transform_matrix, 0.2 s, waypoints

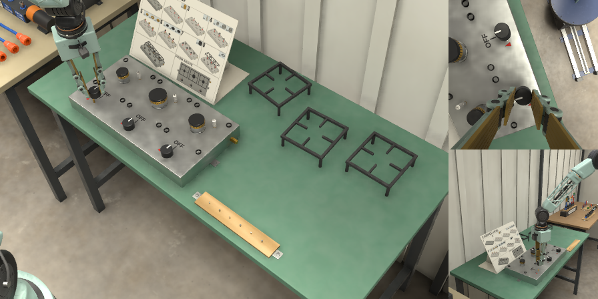R 673 465 132, 0 -1 -100, -88 47 -1, 35. Camera 21 -810 1435, 43 46 -78, 67 -74 -6
matrix: -0.472 -0.881 0.003 0.673 -0.881 0.472 -0.014 0.465 0.011 -0.009 -1.000 0.132; gripper: 0.035

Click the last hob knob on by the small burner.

matrix: -0.429 -0.903 -0.003 0.668 -0.903 0.429 0.004 0.482 -0.002 0.004 -1.000 0.107; gripper: 0.026
